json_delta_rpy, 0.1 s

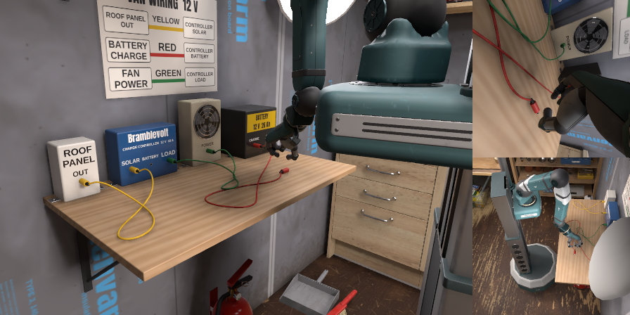R 348 -306 51, -10 -49 -86, 98 -20 0, 13, tips 18 27 107, 17 67 108, 6 43 74. Base. Camera 32 614 322, 44 -85 -27, -89 -46 1

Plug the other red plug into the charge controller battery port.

{"arm": {"position": {"x": -1.3, "y": 1.1, "z": -1.5}, "rotation": {"roll": 0.4, "pitch": -1.1, "yaw": -0.9}}}
